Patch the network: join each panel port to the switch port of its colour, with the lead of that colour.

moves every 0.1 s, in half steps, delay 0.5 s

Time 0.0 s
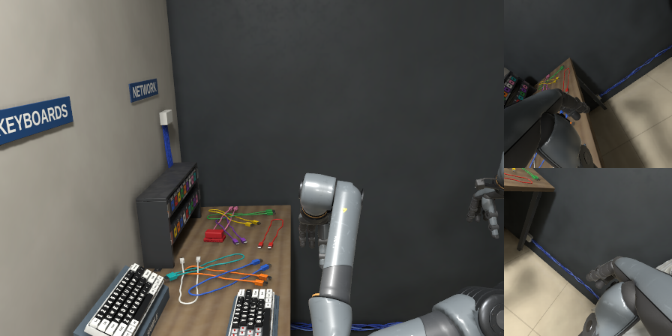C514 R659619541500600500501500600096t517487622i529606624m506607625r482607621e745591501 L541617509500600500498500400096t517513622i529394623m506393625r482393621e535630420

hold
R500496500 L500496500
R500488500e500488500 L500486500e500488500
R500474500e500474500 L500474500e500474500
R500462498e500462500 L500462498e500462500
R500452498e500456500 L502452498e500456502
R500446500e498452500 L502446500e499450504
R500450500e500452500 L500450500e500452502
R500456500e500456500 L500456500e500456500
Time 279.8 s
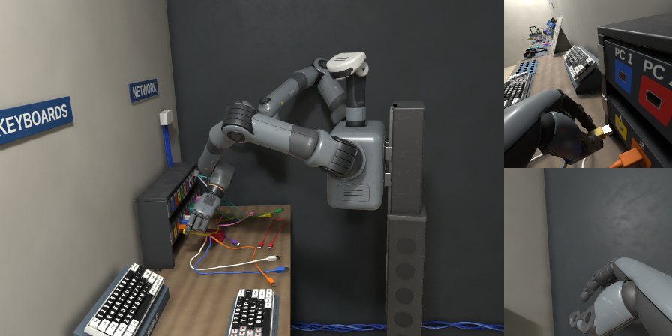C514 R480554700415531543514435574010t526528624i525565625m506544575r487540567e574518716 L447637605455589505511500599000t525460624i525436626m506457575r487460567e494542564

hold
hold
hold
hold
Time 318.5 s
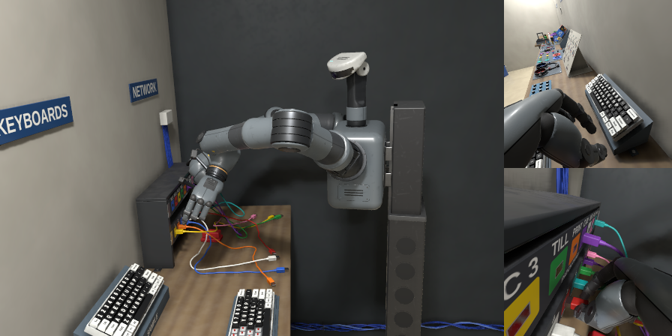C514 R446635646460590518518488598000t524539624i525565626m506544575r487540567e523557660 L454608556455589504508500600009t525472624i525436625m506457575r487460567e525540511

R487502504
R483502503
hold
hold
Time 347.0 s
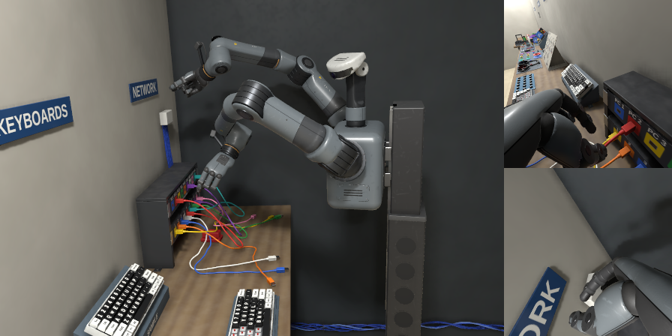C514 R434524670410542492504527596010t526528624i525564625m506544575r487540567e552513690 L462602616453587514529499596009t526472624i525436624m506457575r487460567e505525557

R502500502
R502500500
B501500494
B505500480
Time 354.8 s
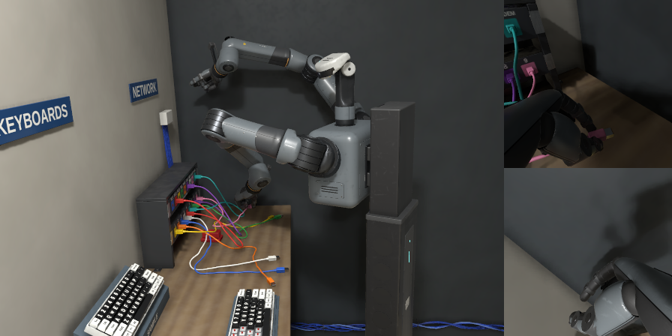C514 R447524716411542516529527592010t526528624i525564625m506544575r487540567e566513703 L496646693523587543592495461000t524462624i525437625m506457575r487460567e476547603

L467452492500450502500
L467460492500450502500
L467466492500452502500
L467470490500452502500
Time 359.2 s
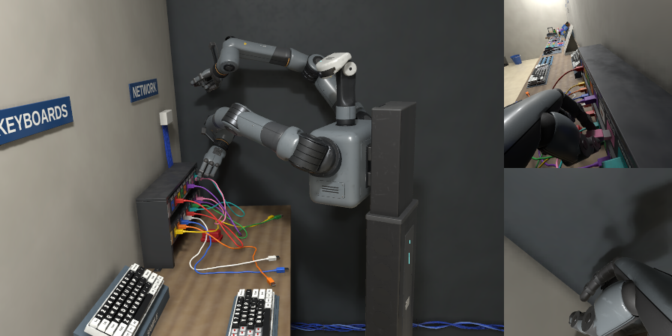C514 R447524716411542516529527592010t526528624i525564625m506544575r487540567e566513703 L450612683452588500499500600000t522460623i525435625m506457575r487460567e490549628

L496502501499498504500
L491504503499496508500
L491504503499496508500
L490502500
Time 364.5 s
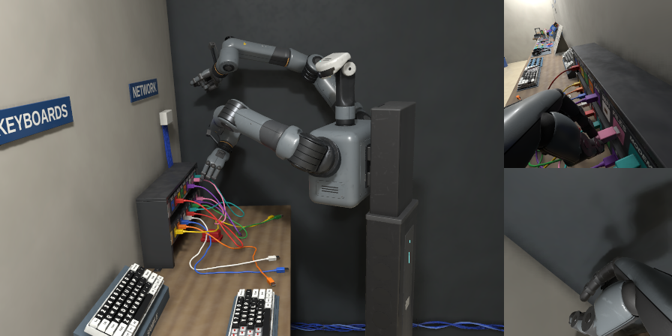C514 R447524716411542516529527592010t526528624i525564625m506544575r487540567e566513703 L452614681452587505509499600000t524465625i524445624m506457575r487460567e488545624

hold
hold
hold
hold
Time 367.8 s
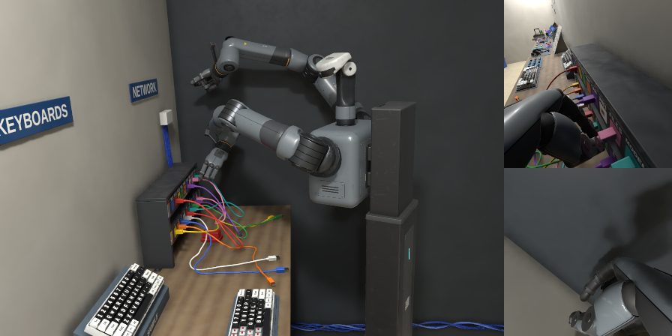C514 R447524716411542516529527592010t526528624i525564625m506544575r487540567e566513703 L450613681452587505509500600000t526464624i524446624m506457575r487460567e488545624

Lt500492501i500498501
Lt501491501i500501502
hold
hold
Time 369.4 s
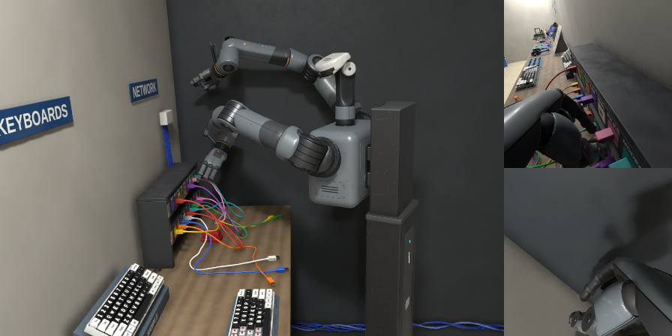C514 R447524716411542516529527592010t526528624i525564625m506544575r487540567e566513703 L449614681452587505509499600009t525472624i525436625m506457575r487460567e488545624

L545468498500504500500e521458496
L557476500500522500500e521448485
L560486505500542500500
L555498510500554498500
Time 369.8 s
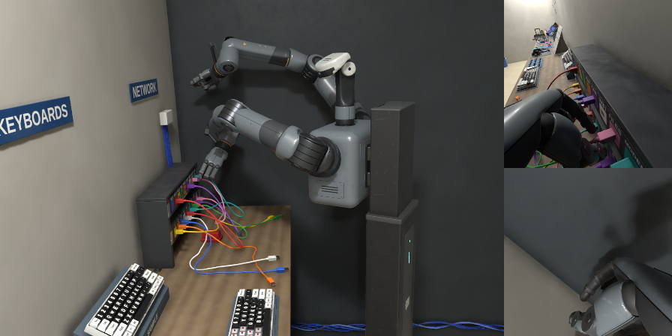C514 R447524716411542516529527592010t526528624i525564625m506544575r487540567e566513703 L451611681452587505509499600009t525472624i525436625m506457575r487460567e488545624

L547510512502556498500
L542516514502556500500
R498500500 L540518515500556500500
R500500500 L542518518500556498500e488492474
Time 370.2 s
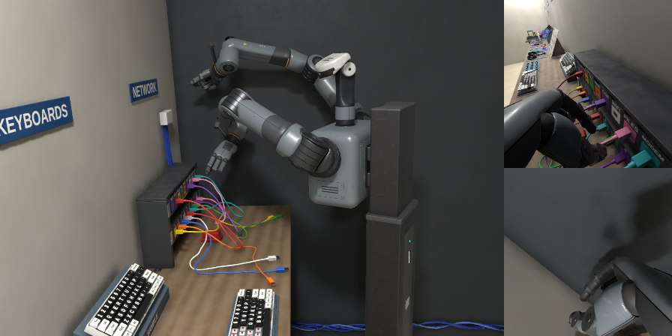C514 R447524716411542516529527592010t526528624i525564625m506544575r487540567e566513703 L461606681452587511520499598009t525472624i525436625m506457575r487460567e492536622

R502500500 L544520518500556498500
L544522516500556500500
L545524518500558500500
L545526518500558498500
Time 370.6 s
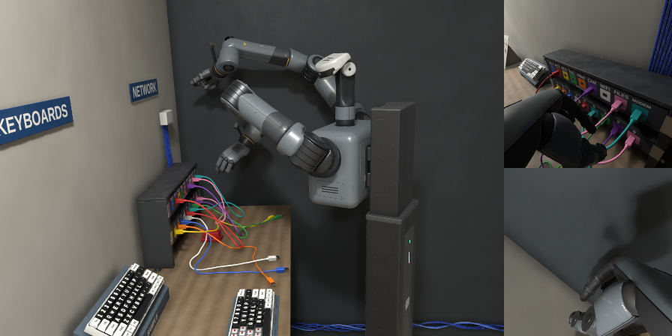C514 R447524716411542516529527592010t526528624i525564625m506544575r487540567e566513703 L470607684460587528554498584009t525472624i525436625m506457575r487460567e492529616

L545528518500556498500
L544530516500556498500
L544534516500556498500
L544536514500556498500
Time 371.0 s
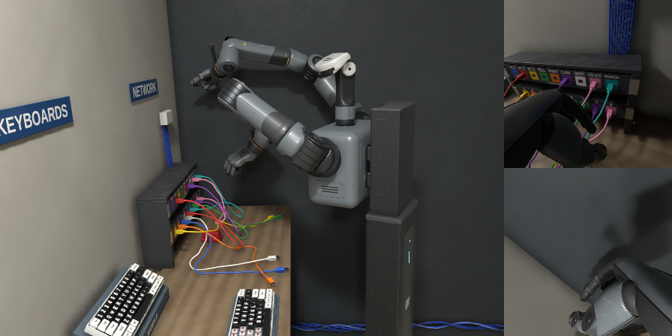C514 R447524716411542516529527592010t526528624i525564625m506544575r487540567e566513703 L481613689477587543587498550009t525472624i525436625m506457575r487460567e490527611

L547538512500556500500
L547542512500556500500e489514496
L545546512500556498500e488518500
L545548510500558498500
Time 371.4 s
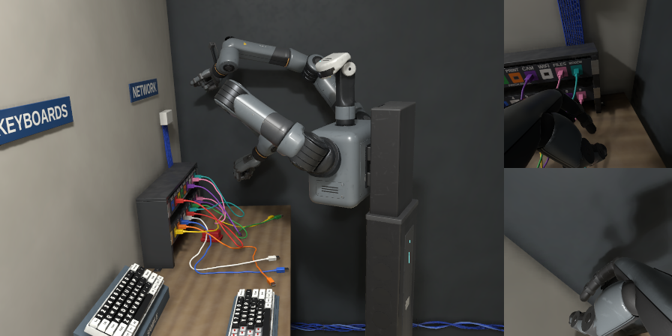C514 R447524716411542516529527592010t526528624i525564625m506544575r487540567e566513703 L492619693498587548600497509009t525472624i525436625m506457575r487460567e488528607

L543552508498556498500
L539562507498556500500
L535566506500554500500
L528564503500542498500
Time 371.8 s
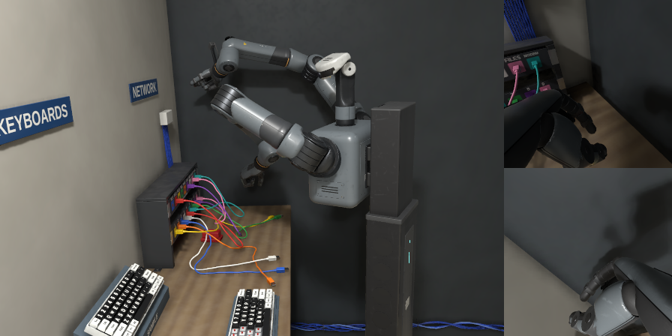C514 R447524716411542516529527592010t526528624i525564625m506544575r487540567e566513703 L503628696519587545594496467009t525472624i525436625m506457575r487460567e485531605

L514554502500524498500
L506532501500510500500
hold
hold
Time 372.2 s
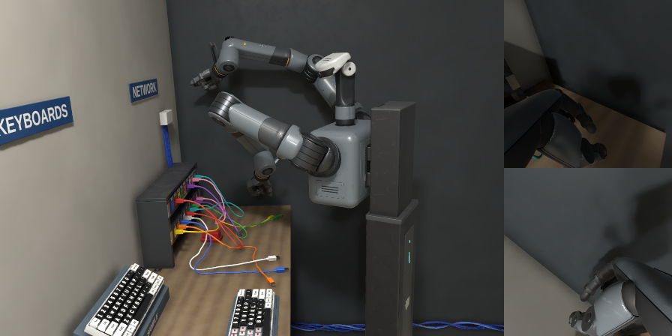C514 R447524716411542516529527592010t526528624i525564625m506544575r487540567e566513703 L513640697536588532572495431009t525472624i525436625m506457575r487460567e482537607

hold
hold
hold
L498500502
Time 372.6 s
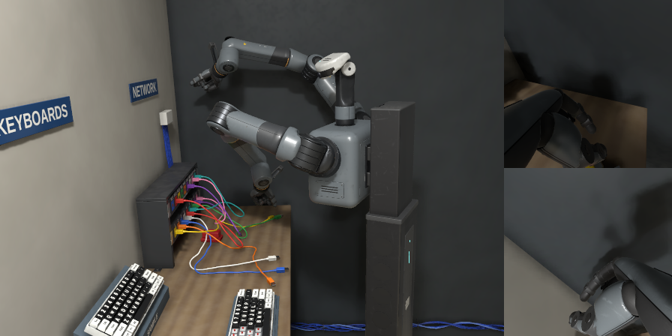C514 R447524716411542516529527592010t526528624i525564625m506544575r487540567e566513703 L516649697542587525560495420009t525472624i525436625m506457575r487460567e480545611

hold
hold
hold
L516506489
L534512478500498500500e491520496
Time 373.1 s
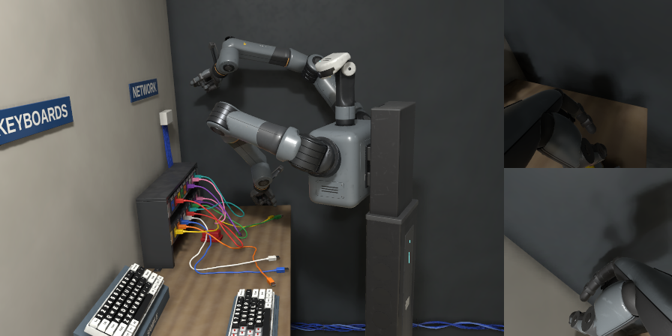C514 R447524716411542516529527592010t526528624i525564625m506544575r487540567e566513703 L516649697542587525560495420009t525472624i525436625m506457575r487460567e480545611

L541518473e490528498
L541522475500498500500
L528528483
L512532492
L502528498
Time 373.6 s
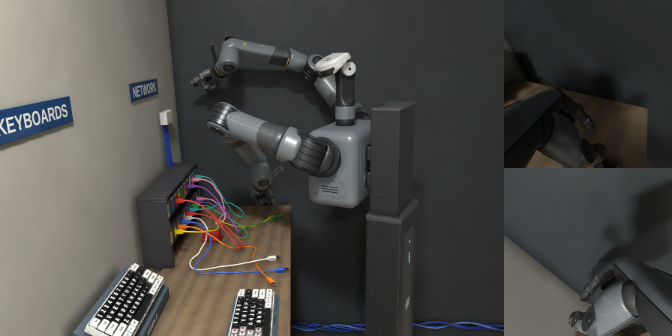C514 R447524716411542516529527592010t526528624i525564625m506544575r487540567e566513703 L516649697541587525560495420009t525472624i525436625m506457575r487460567e480546610

L498522500
L493512495
L486502487
L482500485
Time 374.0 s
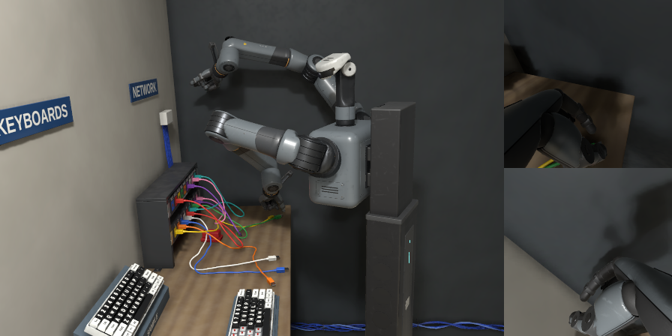C514 R447524716411542516529527592010t526528624i525564625m506544575r487540567e566513703 L525654692541587526561495421009t525472624i525436625m506457575r487460567e477552610

L482500487
L489504492
L494506499
L500506502
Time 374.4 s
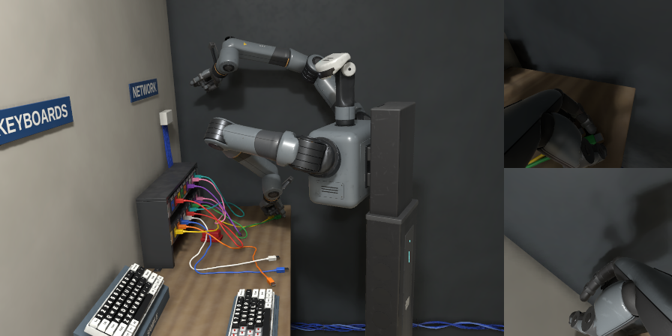C514 R447524716411542516529527592010t526528624i525564625m506544575r487540567e566513703 L525659691541587526561495421009t525472624i525436625m506457575r487460567e476557611

Li500499499
hold
hold
Li500500501
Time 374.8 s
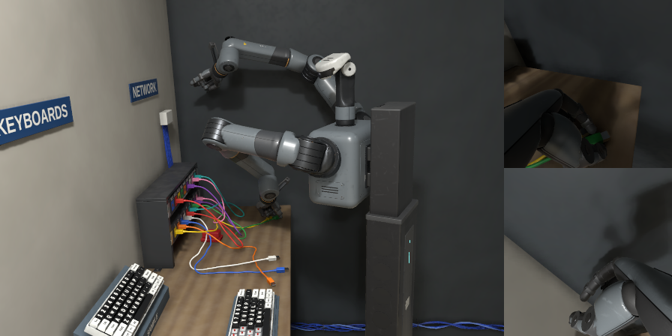C514 R447524716411542516529527592010t526528624i525564625m506544575r487540567e566513703 L522659689541587526561495421009t525472624i525436625m506457575r487460567e475557607

hold
hold
hold
hold
L502500498t500492500i499514496
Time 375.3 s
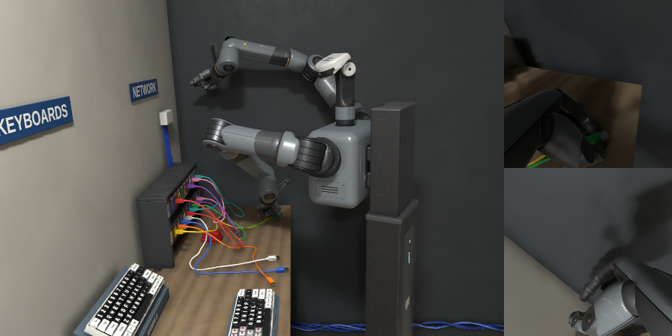C514 R447524716411542516529527592010t526528624i525564625m506544575r487540567e566513703 L521660689541587526561495421009t525472624i525435624m506457575r487460567e475557607

hold
L500500500i499513496
Lt500490498i499514495
Lt500484497i499514495
Lt500479495i499515494
Lt500474492i499517492
Lt500470489i499517492
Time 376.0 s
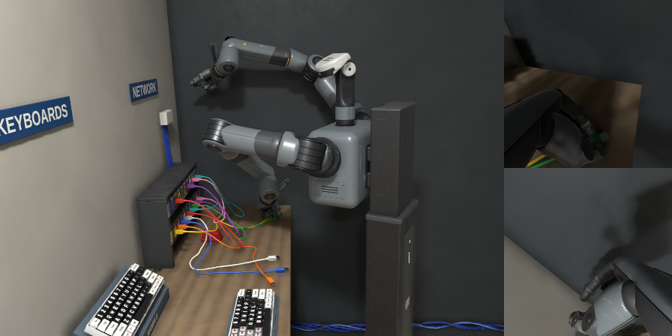C514 R447524716411542516529527592010t526528624i525564625m506544575r487540567e566513703 L522660689541587526561495421003t525469625i524442623m506457575r487460567e475557607

hold
hold
L509496494
L519492487
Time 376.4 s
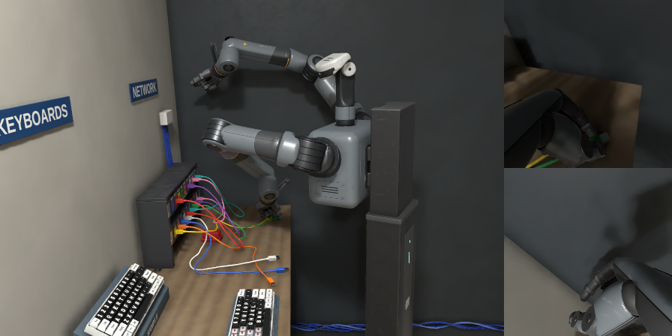C514 R447524716411542516529527592010t526528624i525564625m506544575r487540567e566513703 L521660689541587526561495421002t525469626i524444624m506457575r487460567e475557607

L530492481e500500500
L539496475e500506502
L536500478e498512502
L527502485e498512502
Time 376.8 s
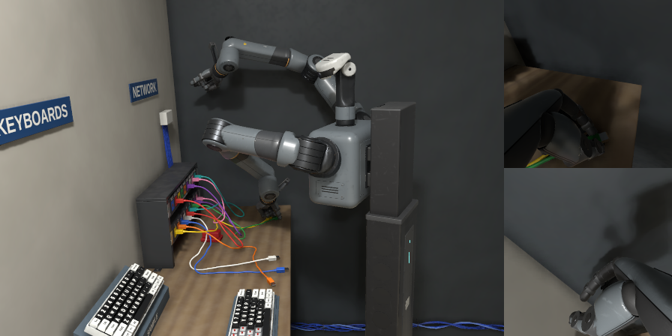C514 R447524716411542516529527592010t526528624i525564625m506544575r487540567e566513703 L522660689541587526561495421001t524466625i525441624m506457575r487460567e475557607

L514504492e500508502
Le500506500
L500500500
hold
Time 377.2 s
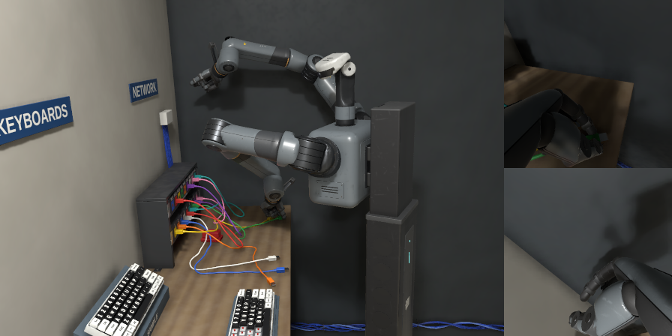C514 R447524716411542516529527592010t526528624i525564625m506544575r487540567e566513703 L527659685541587526561495421000t522465625i525440625m506457575r487460567e475558607

Lt504509500i500502499
Lt507518499i501492500
Lt509516497
Lt504512497i501491500
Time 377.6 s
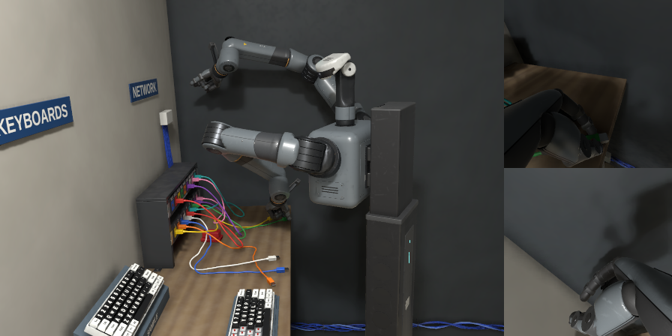C514 R447524716411542516529527592010t526528624i525564625m506544575r487540567e566514703 L531659683541587526561495421000t522465625i525440625m506457575r487460567e475560607

Lt498498500i500499500
Lt496492501i500503500
Lt496491501
hold
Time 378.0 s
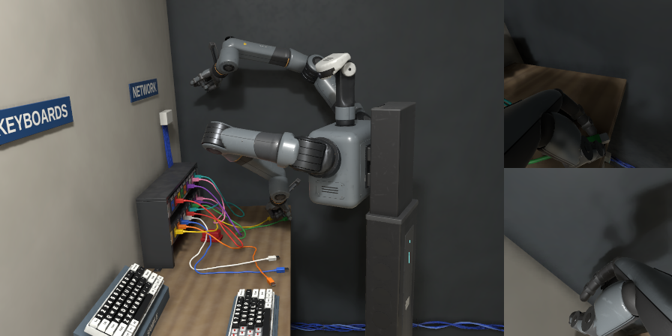C514 R447524716411542516529527592010t526528624i525564625m506544575r487540567e566513703 L531659683541587526561495421008t526473625i525440624m506457575r487460567e475560607

Lt499497500
hold
hold
hold
